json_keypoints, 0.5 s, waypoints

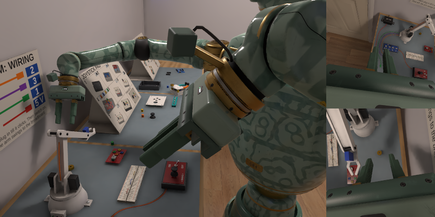R 567 -486 966, 37 43 -82, 76 -65 0, 38. L 606 103 1175, 50 -50 -71, -71 -71 0, 12. Base. Camera 765 335 1372, -55 -72 -43, -79 61 -1
{"right": {"points": [522.3, -537.5, 1064.5, 544.5, -467.2, 965.5, 588.8, -505.0, 965.7]}, "left": {"points": [546.5, 163.1, 1259.8, 595.0, 91.2, 1175.3, 617.9, 114.1, 1175.1]}, "base": [0.0, 0.0, 0.000]}

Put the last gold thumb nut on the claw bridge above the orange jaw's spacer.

{"right": {"points": [536.3, -527.5, 971.7, 555.5, -458.8, 870.9, 601.1, -494.9, 871.8]}, "left": {"points": [546.2, 163.0, 1260.0, 594.3, 90.7, 1175.5, 617.8, 114.2, 1175.3]}, "base": [0.2, 0.2, 0.000]}
